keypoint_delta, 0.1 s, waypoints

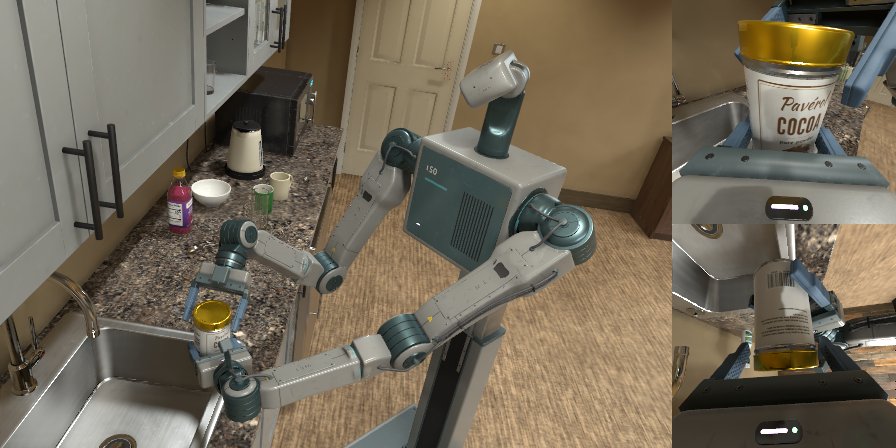R -183 789 883, -16 61 -78, 98 0 -20, 100. L -187 869 899, -47 18 86, 88 0 48, 77. Camera 1028, 6 50 86, 99 -11 0

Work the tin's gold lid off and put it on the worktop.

R500469497503514512503514512 L500500500491499495509499505
